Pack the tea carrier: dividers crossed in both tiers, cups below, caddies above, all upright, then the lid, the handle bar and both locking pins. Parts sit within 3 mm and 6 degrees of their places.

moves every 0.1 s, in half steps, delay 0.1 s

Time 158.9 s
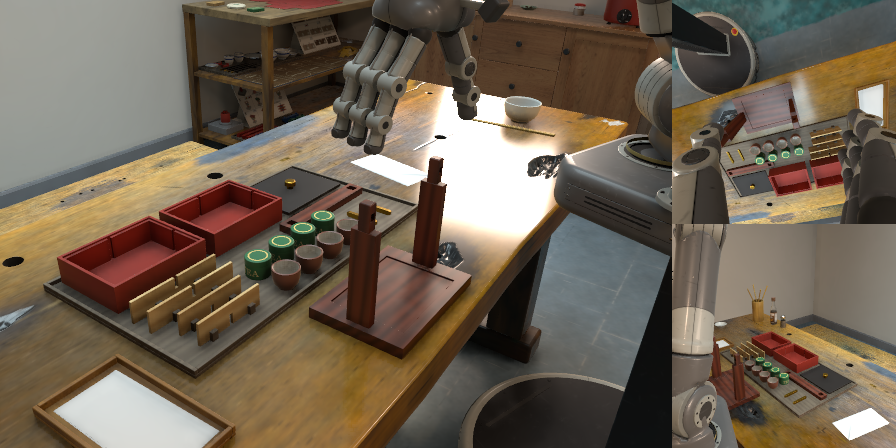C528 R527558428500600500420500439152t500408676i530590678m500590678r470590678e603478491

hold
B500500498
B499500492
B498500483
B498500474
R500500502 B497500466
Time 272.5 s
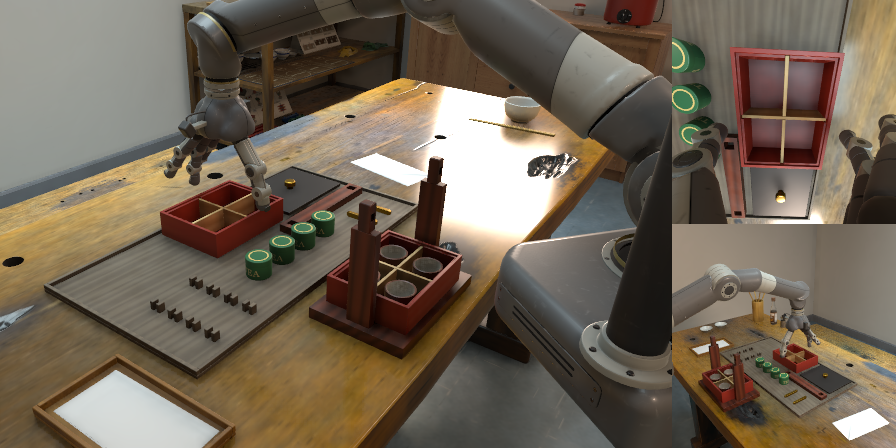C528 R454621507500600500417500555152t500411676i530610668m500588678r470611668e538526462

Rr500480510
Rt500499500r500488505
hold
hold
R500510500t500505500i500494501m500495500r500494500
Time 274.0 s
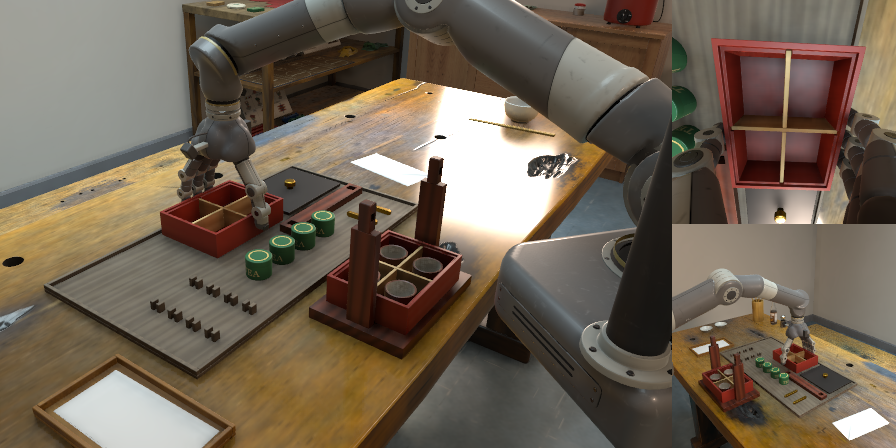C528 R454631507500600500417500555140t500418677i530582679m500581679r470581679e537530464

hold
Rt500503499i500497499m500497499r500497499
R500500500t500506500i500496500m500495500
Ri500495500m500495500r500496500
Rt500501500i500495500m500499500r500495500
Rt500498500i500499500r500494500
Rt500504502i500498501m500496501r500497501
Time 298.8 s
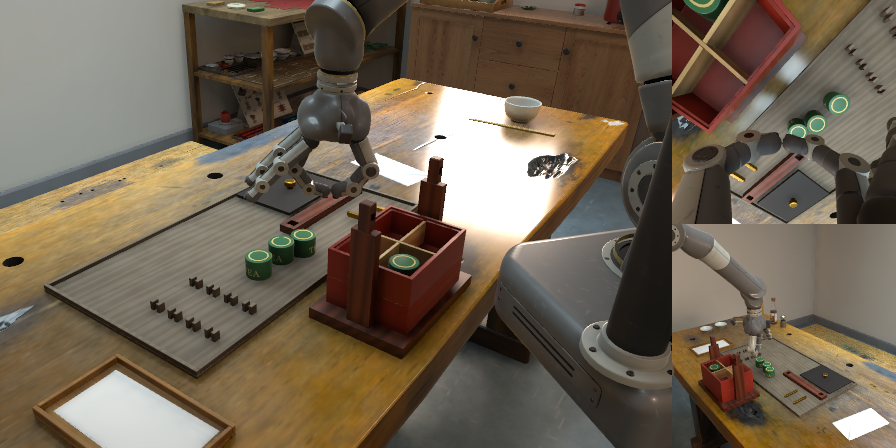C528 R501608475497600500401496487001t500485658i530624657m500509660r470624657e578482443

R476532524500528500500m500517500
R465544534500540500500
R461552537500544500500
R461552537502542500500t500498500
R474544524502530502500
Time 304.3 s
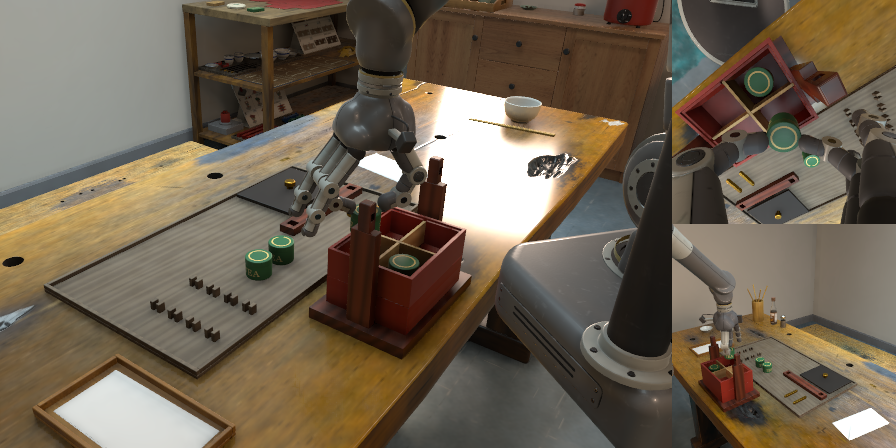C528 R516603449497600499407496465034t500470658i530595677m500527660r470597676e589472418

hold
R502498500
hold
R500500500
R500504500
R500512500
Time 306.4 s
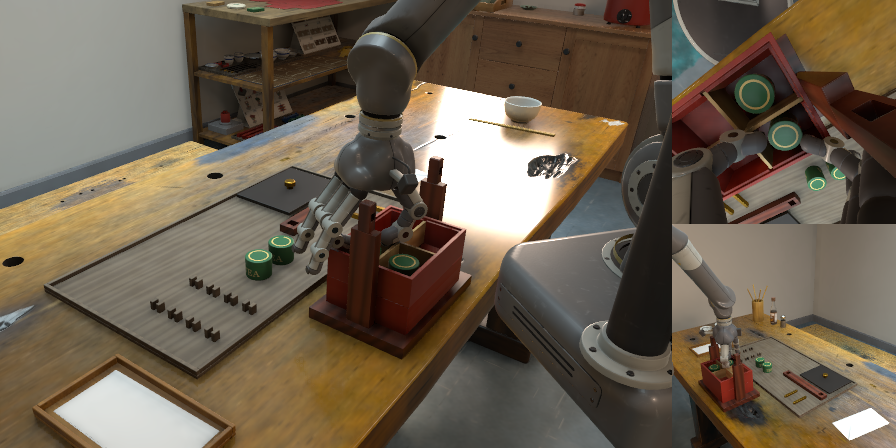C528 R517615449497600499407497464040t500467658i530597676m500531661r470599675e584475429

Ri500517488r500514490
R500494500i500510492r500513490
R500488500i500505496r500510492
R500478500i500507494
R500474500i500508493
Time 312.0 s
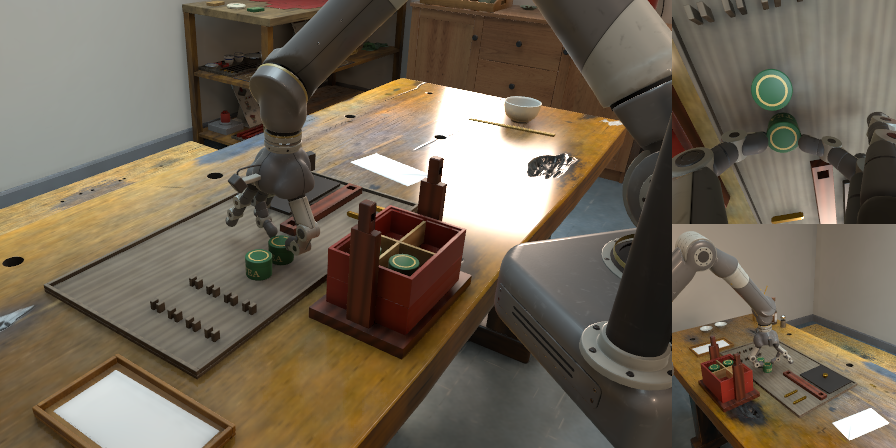C528 R481633479498600503433496574035t500469658i530606671m500527661r470606671e553499451

R502478498i500494503r500492505
R512460495500510500500
R533444486500526500500
R551438482500536500500i500495502m500487494r500499500
R560438480500538500500
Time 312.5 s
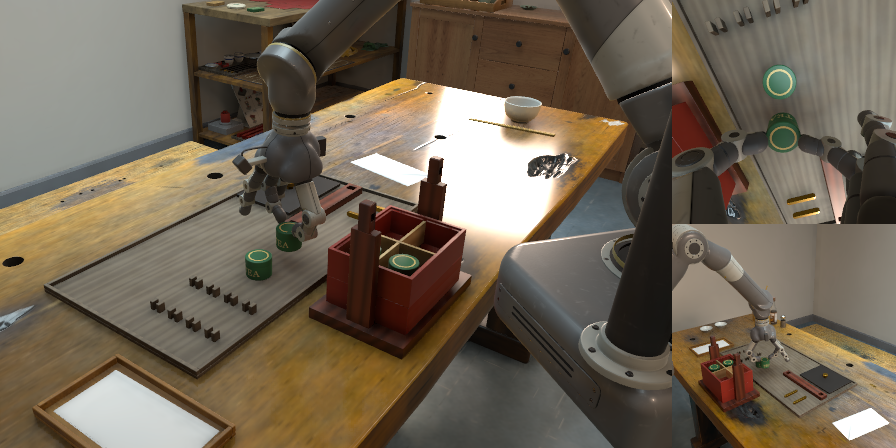C528 R488621477498600503446496584034t500469658i530600674m500527661r470598675e560490444

R559438482500534500500i500495502
R557434484498530498500r500498501
R557436484498526498500
R563444485500522498500
R571458485500522498500
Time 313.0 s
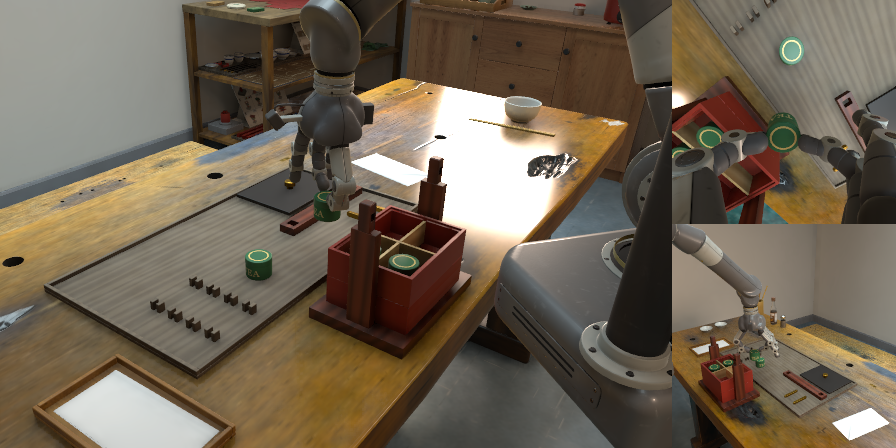C528 R505604472499600504472496596034t500469658i530595676m500527661r470596676e575477429

R579474484498526500500
R582488480498526500500
R582496480498526498500
R565504483500520498500
R541512491500512498500
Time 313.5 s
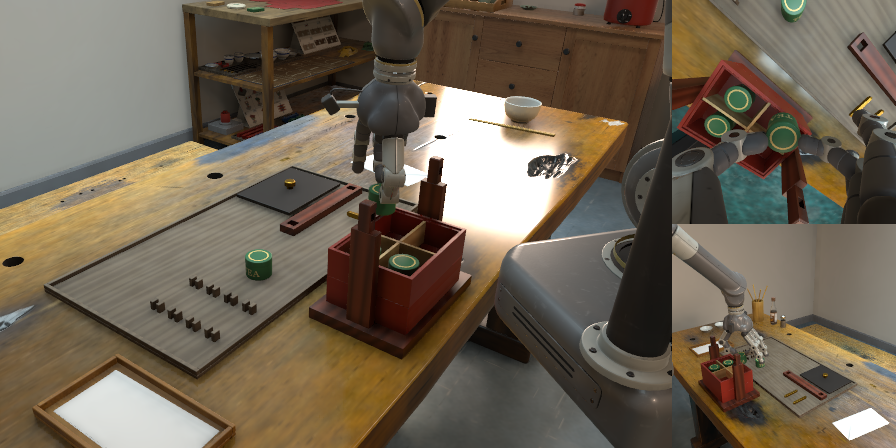C528 R525601467499600504494496600034t500469658i530595676m500527661r470596676e587472418

R518512495498506498500
R506506498
hold
R500500500
hold
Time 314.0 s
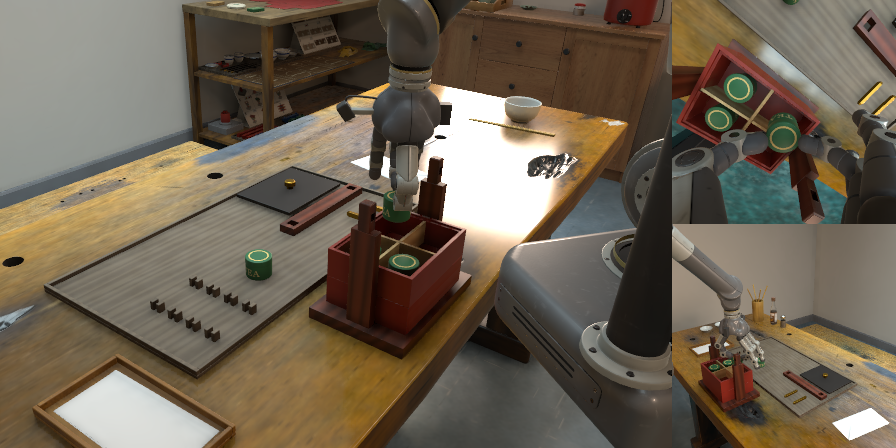C528 R529603466500600503498497600034t500469658i530595676m500527661r470596676e589471416

hold
R500504500
R500512500
R500526500
R500538500
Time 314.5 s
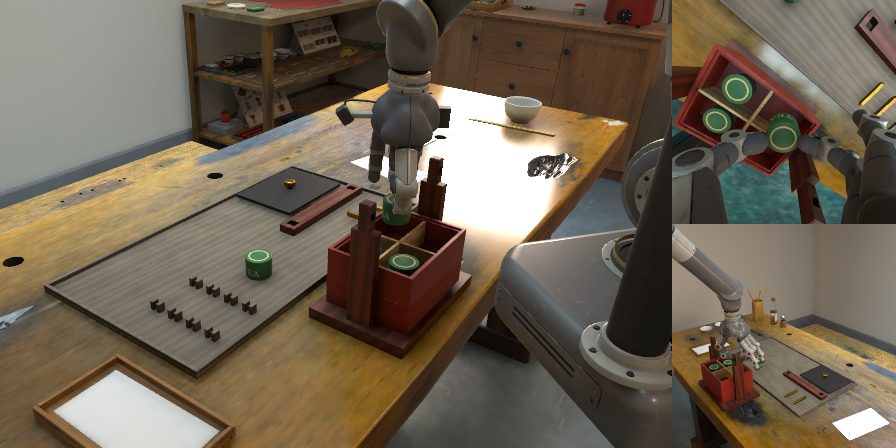C528 R529605466500600503497497600034t500469658i530595676m500527661r470596676e588472417

R500540500
R500534500
R500524500
R502516500
R500510500
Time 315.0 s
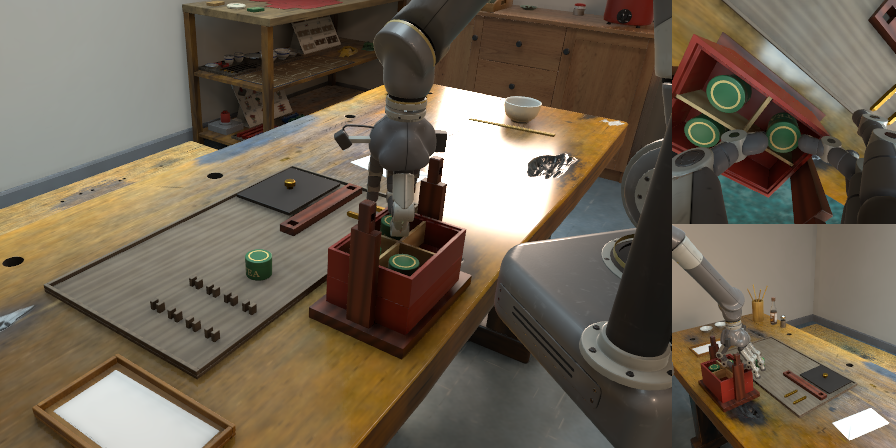C528 R529614466500600503497497600034t500469658i530595676m500527661r470596676e584474423

R500508500t500506497m500490496r500499500
Rt500502499m500497499r500499500
Rt500499500m500501500r500501500
Rt500498500m500502500r500501500
Rt500496500m500504500
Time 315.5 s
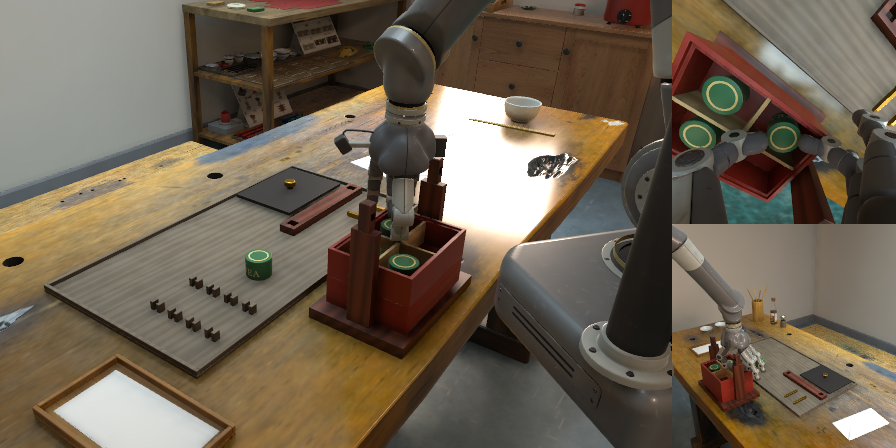C528 R529616466500600503498497600035t500469658i530595676m500527661r470596676e583474424

Rt500497500i500512494m500505500r500511494
Ri500520489r500519488
Ri500520488r500520487
R500498500i500516489r500515489
R500494500i500512491r500512491
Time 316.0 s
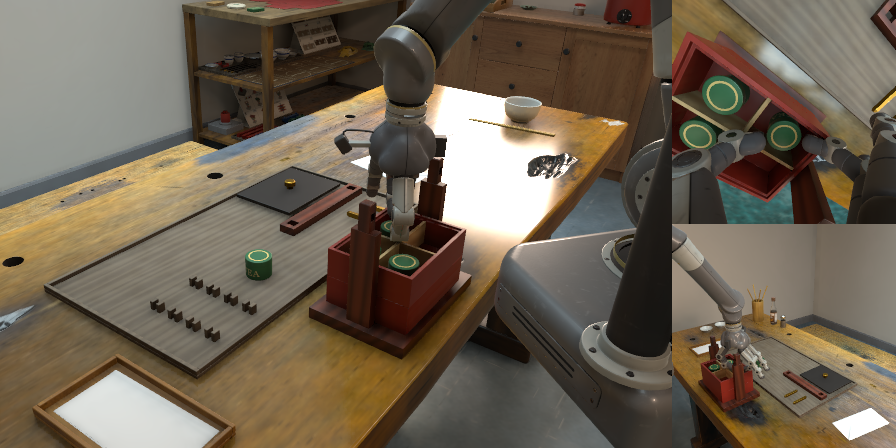C528 R529615466500600503497497600043t500466658i530616664m500532661r470616664e583474424

R500488500i500508493m500499500
R500478500i500505496r500505496
R500474500
R500482500
Rt500501500
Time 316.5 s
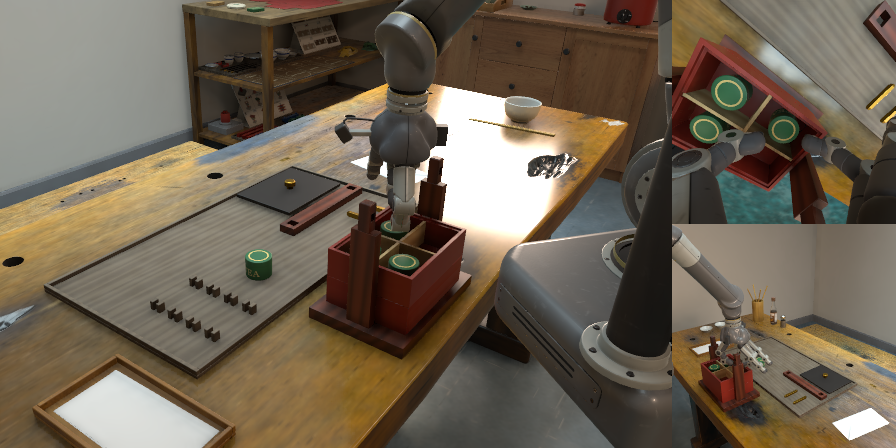C528 R529610466500600503498497600042t500466658i530625657m500531661r470624658e585473421

hold
hold
R496484500500504500500
R488472501500510500500
R462486499500524500500
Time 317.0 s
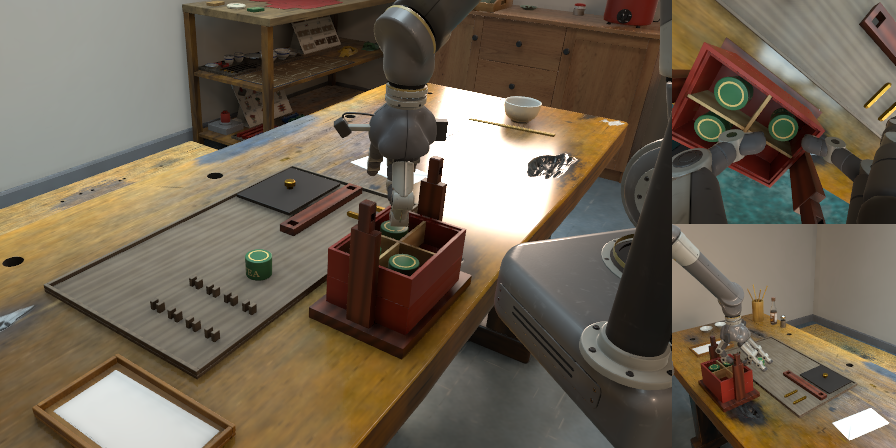C528 R528608466500600503500497600041t500466658i530625657m500531661r470624658e586473420

R436508499500540500500
R414522502500552500500
R404528501500558500500
R400532501500562500500
R398532500502562502500
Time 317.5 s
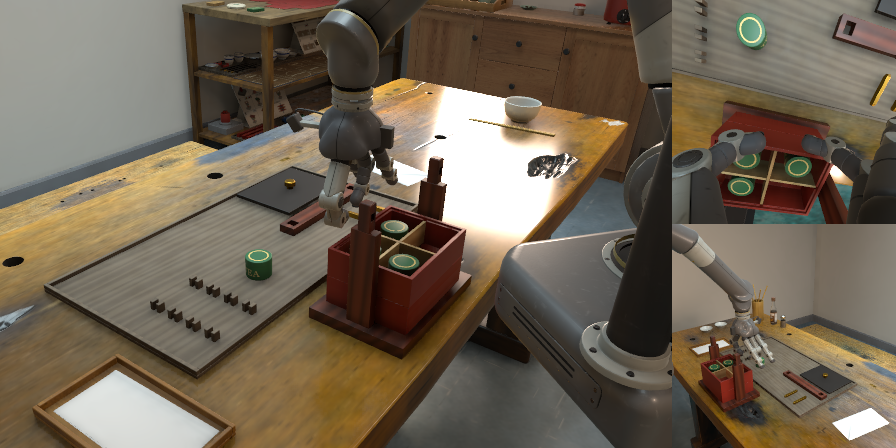C528 R507612467502600503544497590041t500466658i530625657m500531661r470624658e573477427

R400530499502562502500
R402528499502562502500
R406528501500560502500
R414528502500554502500
R442530502502536502500
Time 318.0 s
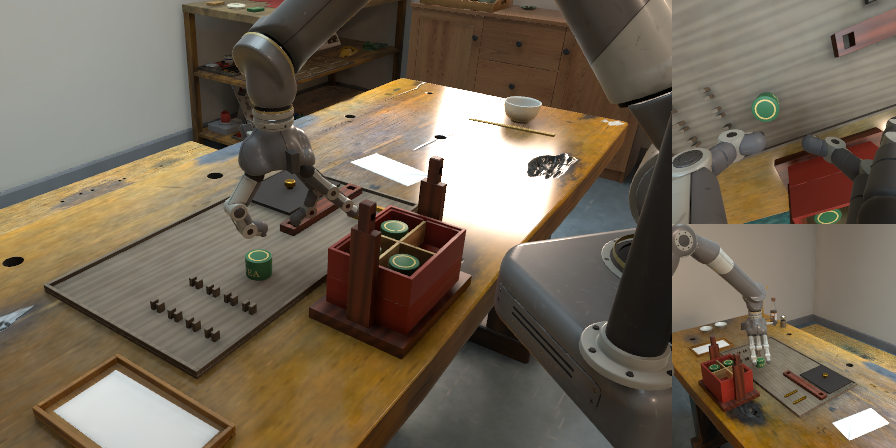C528 R477621467504600501589496546041t500466658i530625657m500531661r470624658e547493433

R470530500502518502500r500501499
R490516499
hold
R502498500
R502500500500500500500
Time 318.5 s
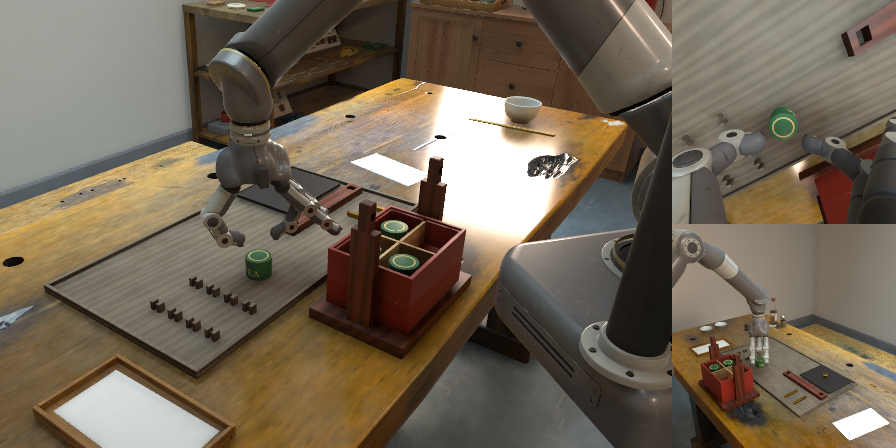C528 R473625467503600501592496538041t500466658i530625657m500531661r470623658e543496433

hold
hold
R500504500
R500512500
R500522500
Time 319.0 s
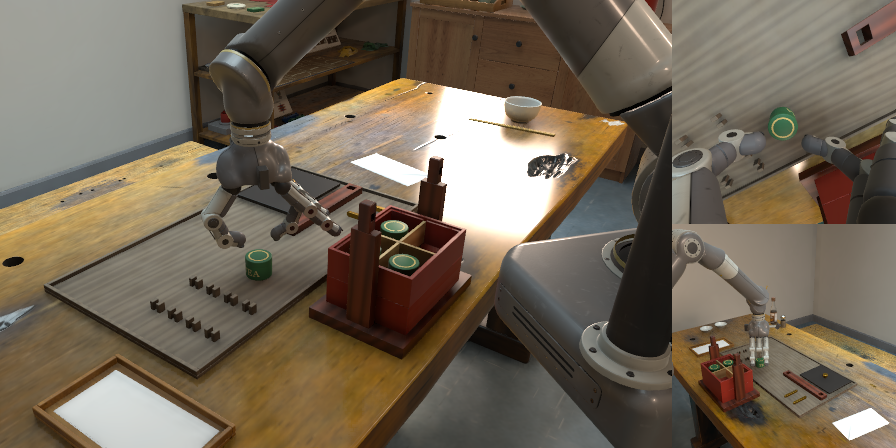C528 R473627467503600501592496538041t500466658i530625657m500531661r470623658e542497433

R500528500
R500524500
R500516500
R500510500
R502508500
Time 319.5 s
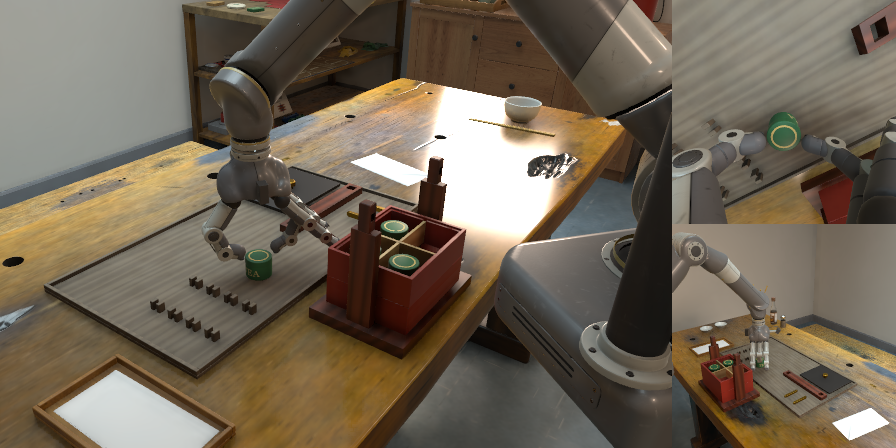C528 R473632467503600501592496538041t500466658i530625657m500531661r470623658e540500434

hold
hold
R500500500t500505500m500495500
Rt500506500
Rm500494500
R500500500t500504500m500494500
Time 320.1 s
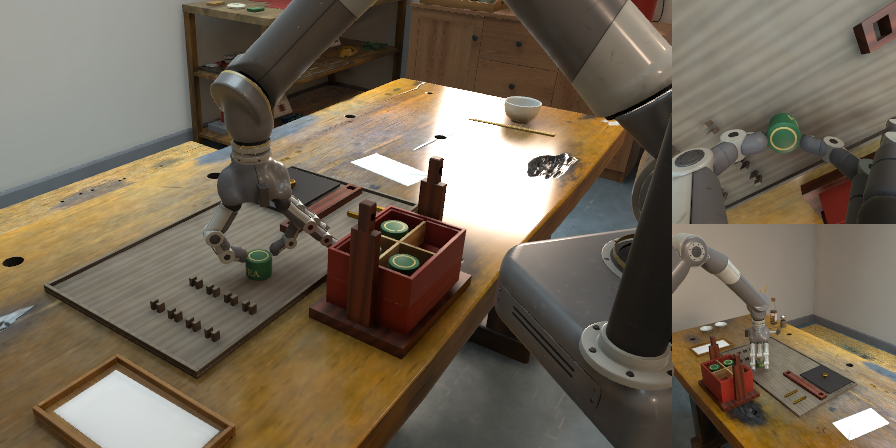C528 R473633467503600501592496538035t500469658i530625657m500528661r470623658e540500434

Rt500501498m500495497r500500499
Rt500504497i500496504m500490495r500497503
Rt500506496i500492507m500487493r500493506
Ri500491507r500492506
Rt500508497i500492506m500487495r500491507
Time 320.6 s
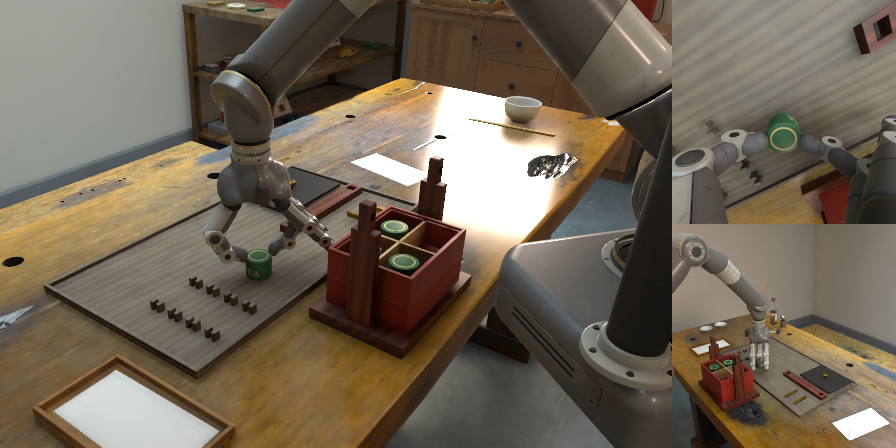C528 R473633467503600501592496538035t500469658i530618663m500527660r470617664e540500434

Ri500492506r500493505
Ri500492505r500493505
R500498500i500492505r500496503
R502482500i500493505r500496502
R506462500i500492505r500499501
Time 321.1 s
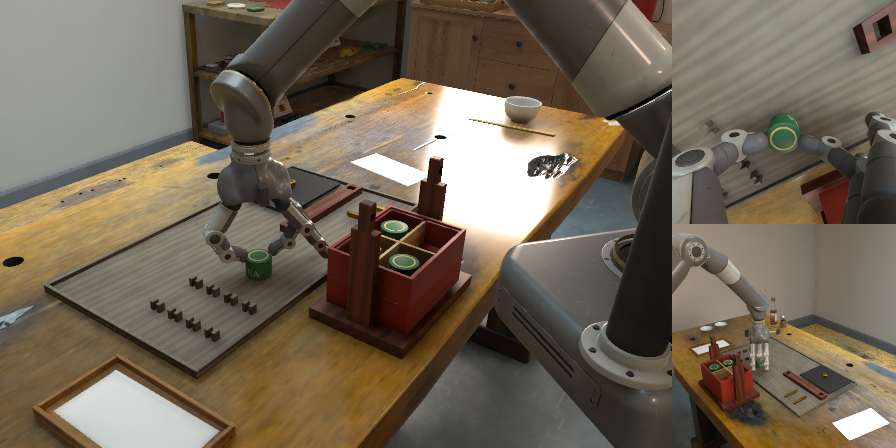C528 R473631467503600501592496538034t500469659i530607671m500527661r470608670e540499434

R524442502500498500500t500508496i500494503e538464495
R544428507500496500500i500500499
R557422510500496500500i500500499
R562426507i500497501
R566432499500502498500i500494503
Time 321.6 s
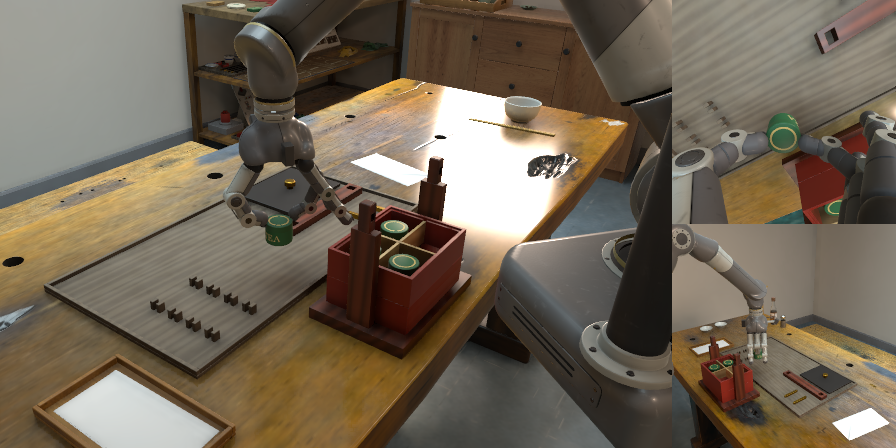C528 R485613468503600502591497540034t500469658i530601673m500527661r470606672e555486430

R569438491498510498500i500493503
R572450473498526500500
R573466457500540500500
R574478447500546498500
R576486447498546498500
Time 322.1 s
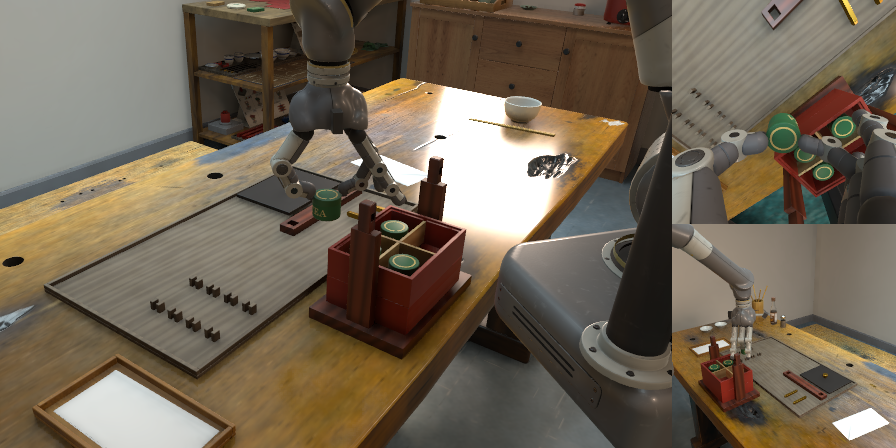C528 R503601461502600501598498519034t500469658i530595676m500527661r470606672e570477421

R583488460498530498500
R590488477498508498500
R592488497500482498500
R591492513500464498500
R589498519498458498500
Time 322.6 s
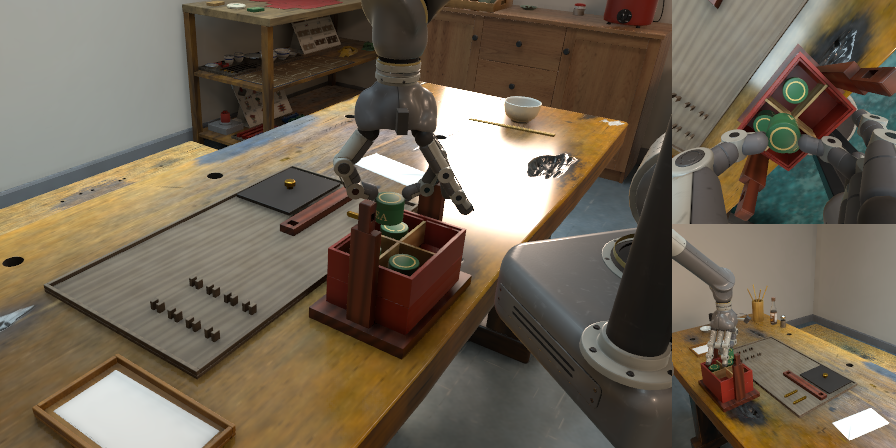C528 R527598454502600501599497511034t500469658i530594676m500527661r470606672e590471410

R579508518498460498500
R551522512500472498500
R522532506500488498500
R506524502500496498500
hold
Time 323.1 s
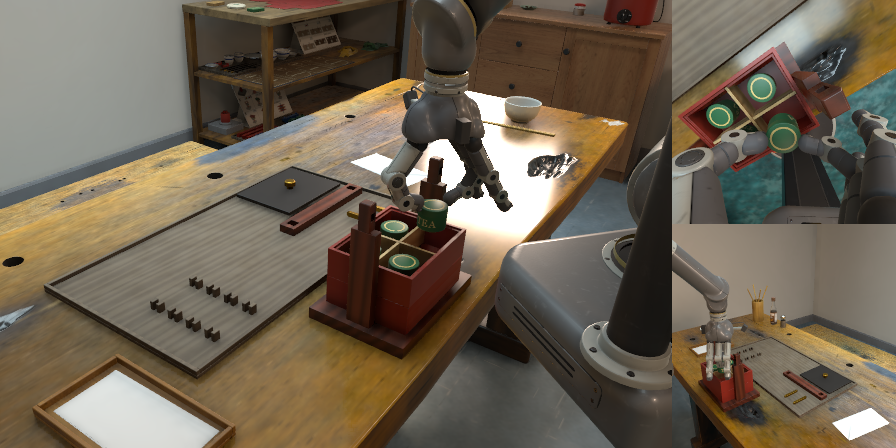C528 R542603458503600501593497536034t500469658i530594676m500527661r470606672e596470407

hold
hold
R498504500
R500510500
R500526500
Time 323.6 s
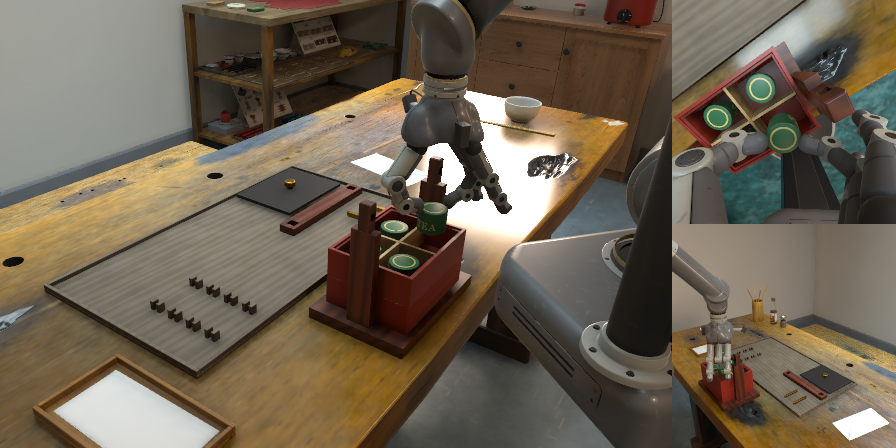C528 R542604458503600501593497536034t500469658i530594676m500527661r470606672e596470408

R500538500
R500540500
R502534500
R502524500
R500516500
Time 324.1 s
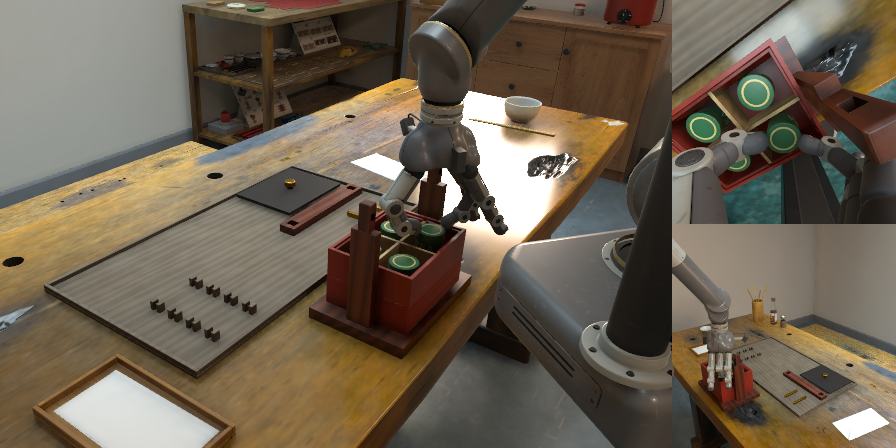C528 R542613458503600501593497536034t500469658i530594676m500527661r470606672e590471412

R500510500
R500506500t500506497m500490496
Rt500502499m500497499r500501500
R500500500t500499500m500501500
R500500500t500498500m500502500
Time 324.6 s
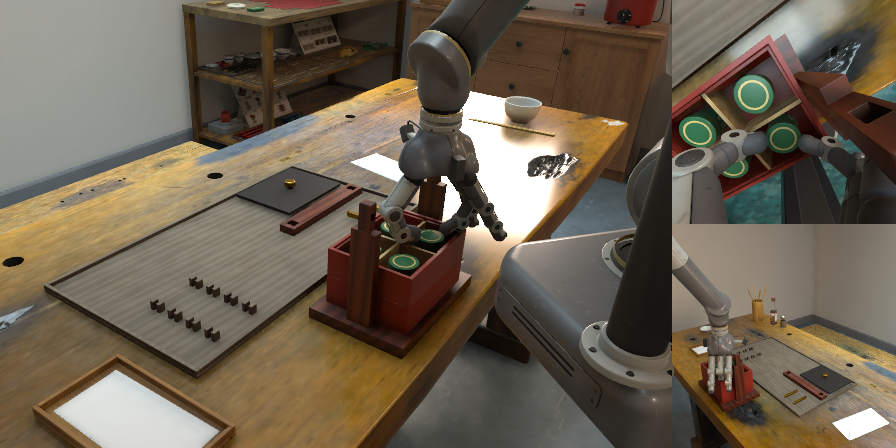C528 R542615458503600501593497536035t500469658i530594676m500527661r470606672e588471414

Rt500496500m500504500r500500501
Rt500497500i500513494m500505500r500508495
Ri500517491m500503500r500511492
Ri500517490r500509493
Ri500516489r500513490
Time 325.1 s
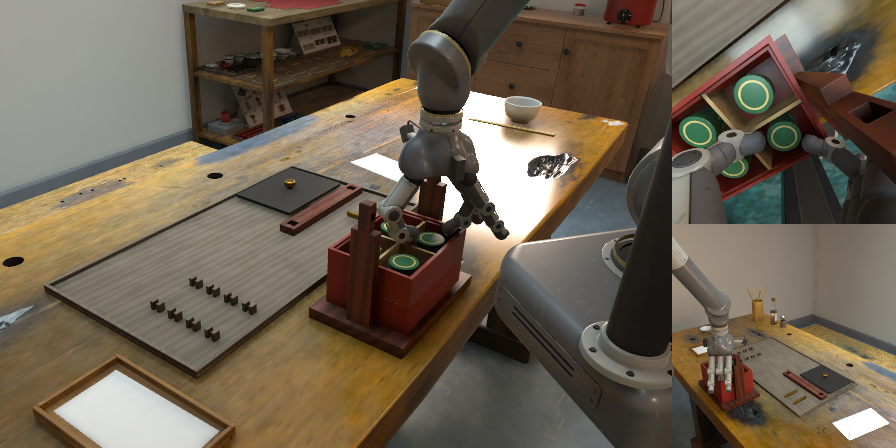C528 R542615458503600501593497536042t500466658i530607670m500532661r470612668e588471414

R500494500i500514490
R500486500i500511492r500510492
R500478500i500506495r500507494
R500476500m500500499
R500484500
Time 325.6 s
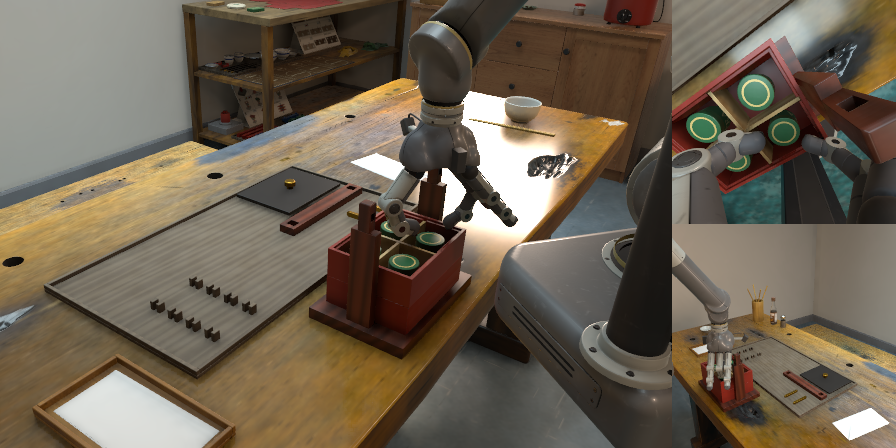C528 R542611458503600501593497536042t500466658i530623658m500532661r470623658e591471411

hold
R500500500r500501499
hold
R500498498
R491492491500502500500
R473484482500506500500
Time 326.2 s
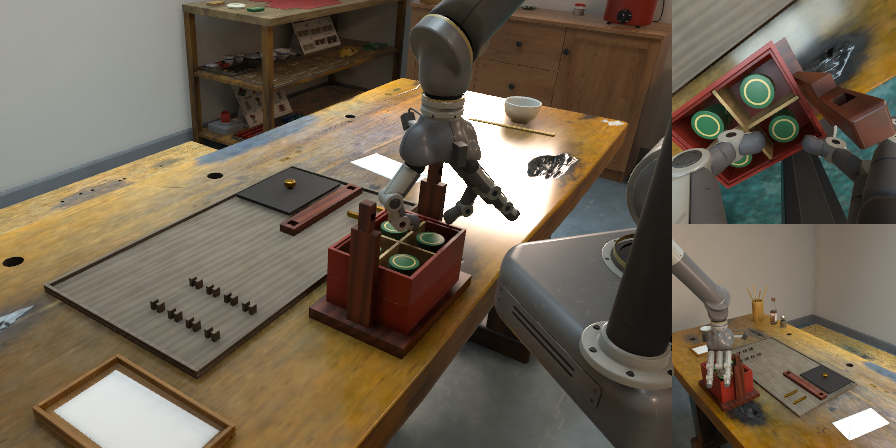C528 R542610457503600501593497536042t500466658i530623658m500531660r470624658e591470411

R447484464500512500500
R421490452500514500500
R407492459
R404492475500500500500
R426494493500494500500
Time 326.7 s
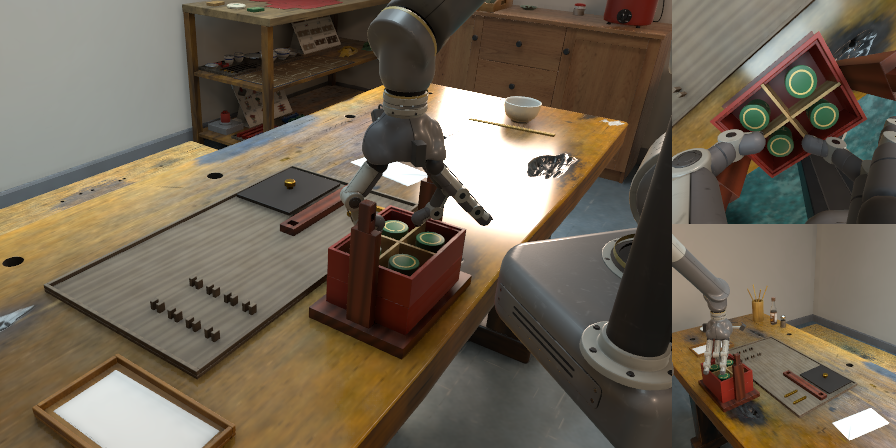C528 R522607448504600501596496528042t500466658i530623658m500532660r470623658e583472412

R454496505500490502500
R479496507
hold
R500500500
R500500500500498500500
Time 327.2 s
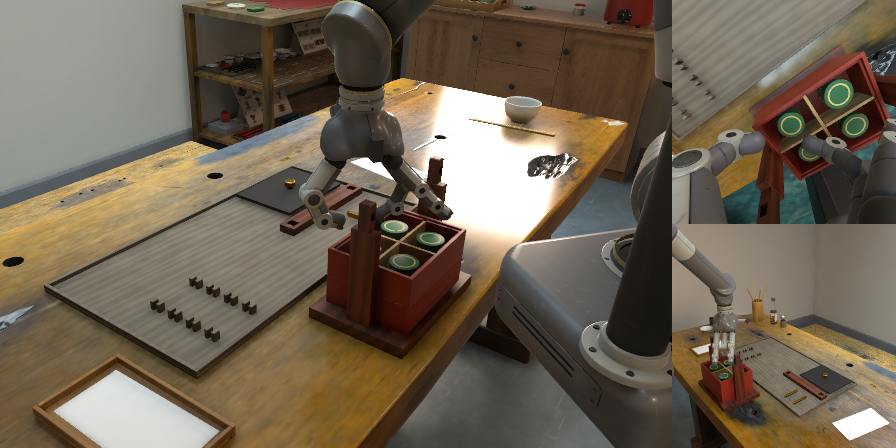C528 R513606448503600502595496532042t500466658i530623658m500532660r470623658e579473414

hold
hold
Rm500500501
Rt500494507m500507507
Rt500478517m500525517
Rt500457519m500545518
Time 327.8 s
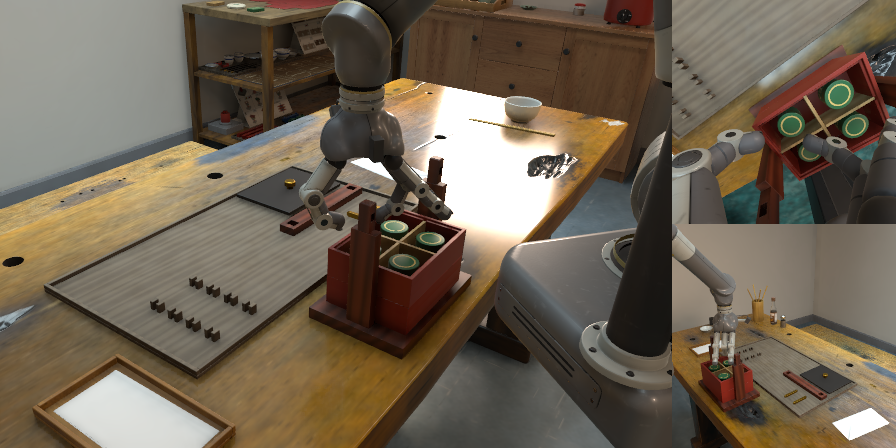C528 R513606448503600502594496533057t500459665i530623658m500540668r470623658e579473414

Rt500451511m500549510
Rt500465504
Rt500480498m500516498
Rt500490498
Rm500502500
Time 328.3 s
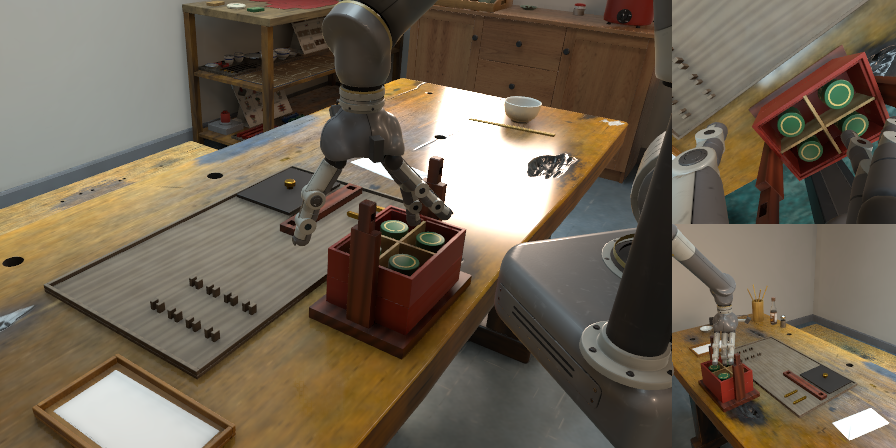C528 R513606448503600502594496533152t500411677i530623658m500589678r470623658e579473414

R500500502t500497499
R496496506500496500500
R487494513500490500500t500504500m500495500
R470498530500476500500t500512500m500488500
R450506546498460500500m500488500
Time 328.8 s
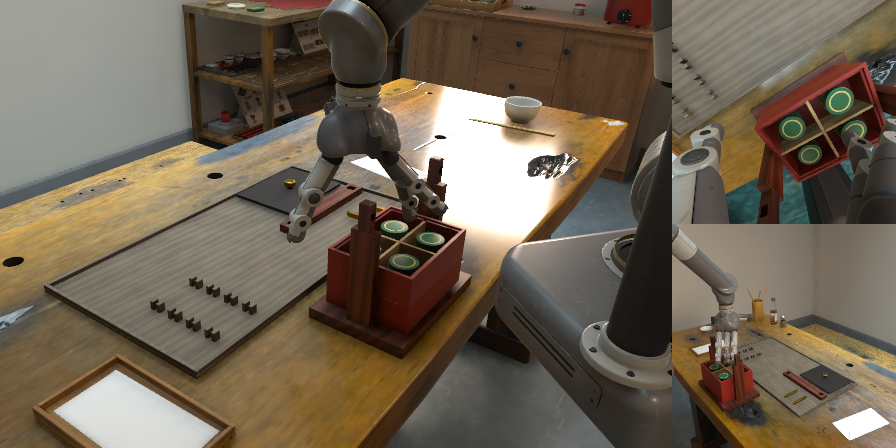C528 R510605451503600502591496542149t500412677i530623658m500585679r470623658e577474416

R435510559498450500500t500510499m500489499
R429512565500446500500t500508499m500489500
R431512567502444502500t500507500m500489500
R435512569502444502500t500506500m500488500
R446512578500444502500t500507500m500488500
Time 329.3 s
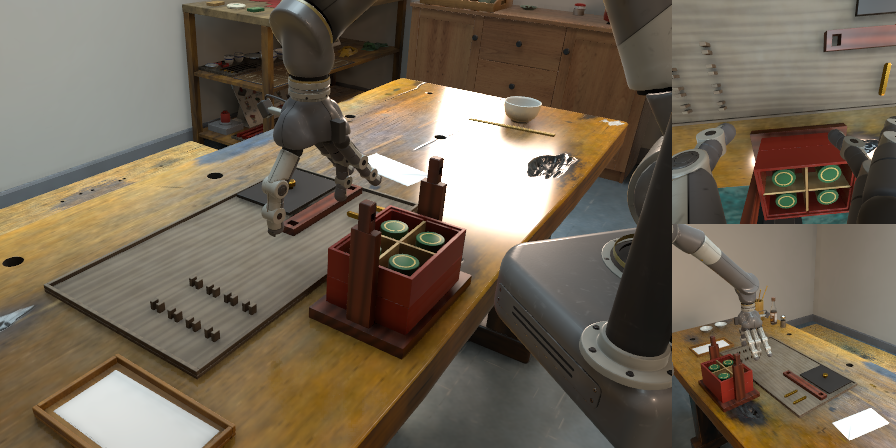C528 R491608469503600503557496582118t500425676i530623658m500567678r470623658e562483430

R456514585500444502500t500507500m500488500
R469516592500444502500t500508499m500488500
R479516599502444502500t500508499m500488500
R482516601502442502500t500509500m500488500
R486516601502442502500t500509500m500488500
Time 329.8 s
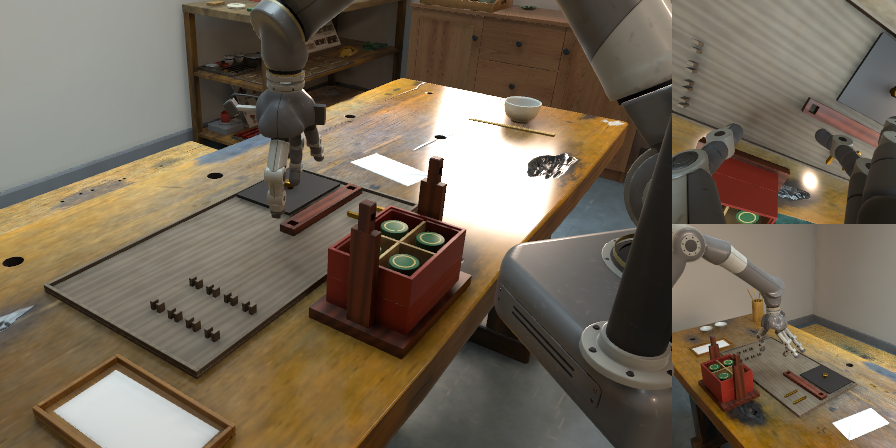C528 R483612493501600503511497599092t500435676i530623658m500551678r470623658e555492444

R488516601500444502500t500510500m500488500
R490516604500444500500t500510500m500488500
R494518602502444500500t500510500m500488500
R497518600502444502500t500511500m500495500
R499518600502442502500t500512500m500495500
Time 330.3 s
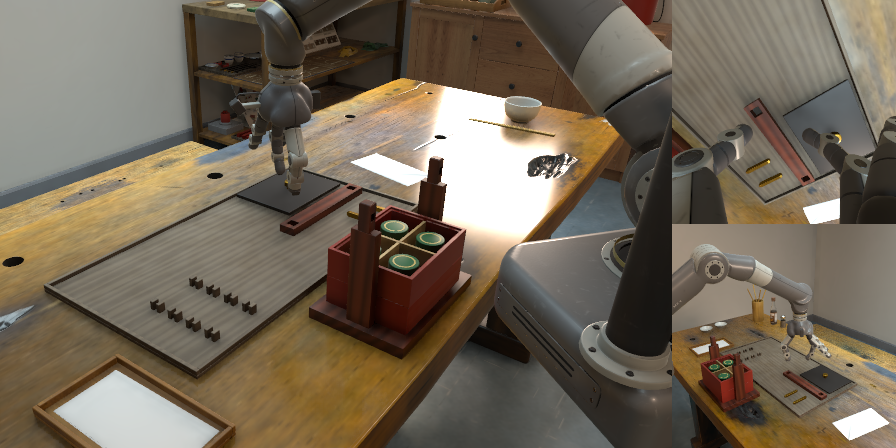C528 R480617524499600503452497588060t500449676i530623658m500532678r470623658e553511465

R498518602502444502500t500512500m500496500
R497518594500446502500t500512500
R500518584502452500500t500512500
R500524556502468500500t500502499m500496499r500501499
R498524526502486500500t500504499i500499501m500491498r500499501
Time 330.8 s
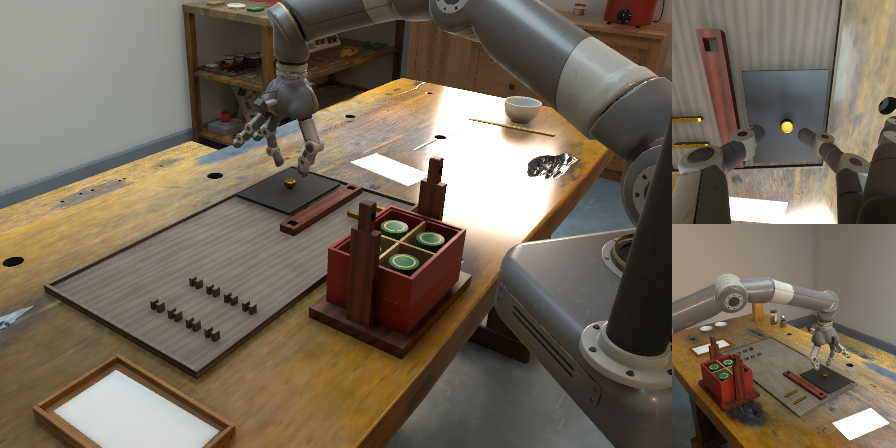C528 R480623547497600501418497557040t500464676i530623658m500528678r470623658e550534477

R499514508502496500500t500502500i500501499m500499500r500501498
Rt500506499i500500499m500496499r500501499
Rt500502500i500502498m500505501r500502498
Rt500503500i500503497
R500500500r500505496
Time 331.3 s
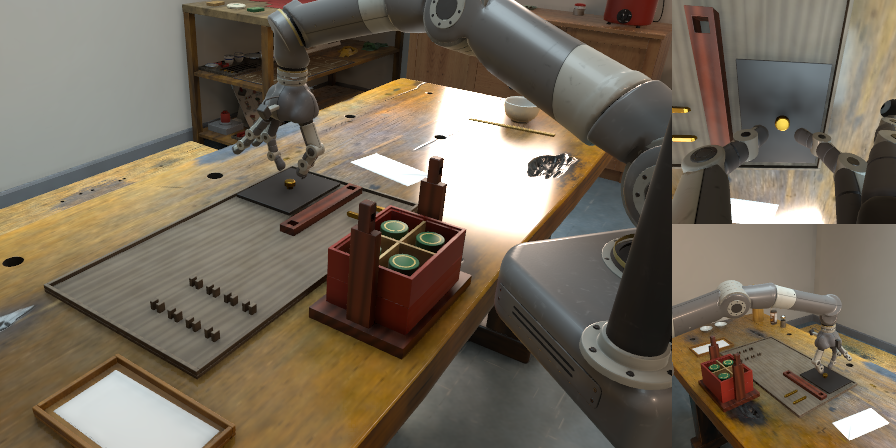C528 R480625548497600502417497556035t500467675i530621660m500526678r470621660e549536477

R498506500
R498514498i500504496r500503497
R500524498
R500528500
R500526500i500503497
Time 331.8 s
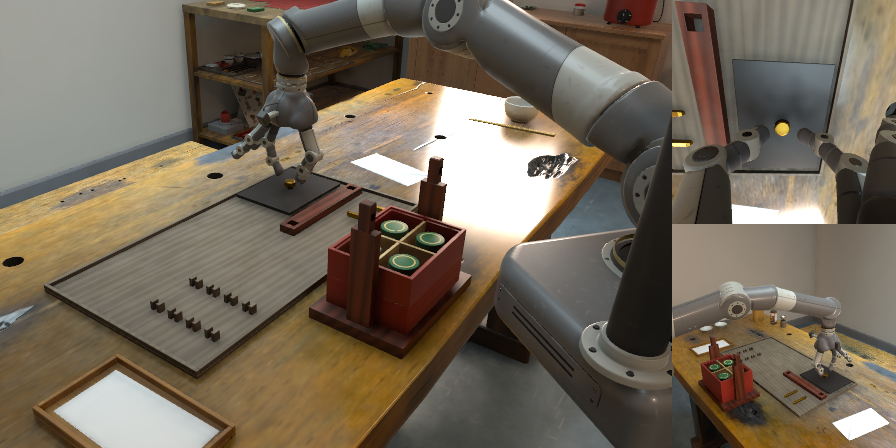C528 R480629548497600502417497556036t500469675i530622660m500528678r470625657e549537478

R500518500
R502512500
R502508500
Ri500503497
hold
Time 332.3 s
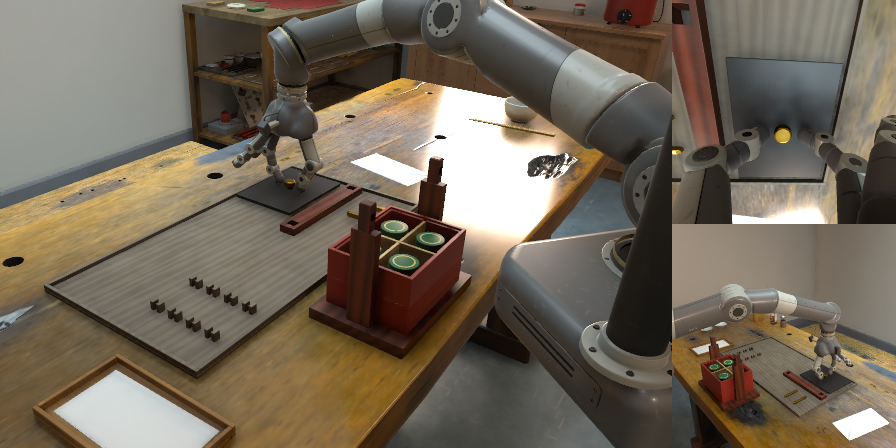C528 R480633548497600502417497556036t500469675i530620661m500528678r470625657e549539478

Rt500503500m500496500
R500500500t500504500i500504496
Rm500495500
Rt500504500m500495500
Rt500504500m500495500
Rt500504500m500495500
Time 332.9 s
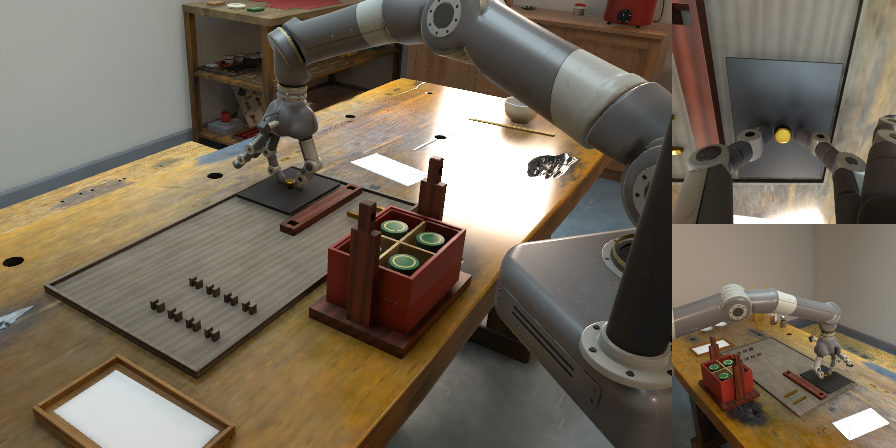C528 R480633548497600502417497556024t500474675i530620661m500522678r470625657e549539478

Rt500504500m500495500
Rt500504500m500495500
Rt500504499m500492497r500499501
Rt500516494i500502499m500475488r500494505
Rt500526488i500498502m500460477r500493506
R500500500t500530485i500494505m500457473r500492506
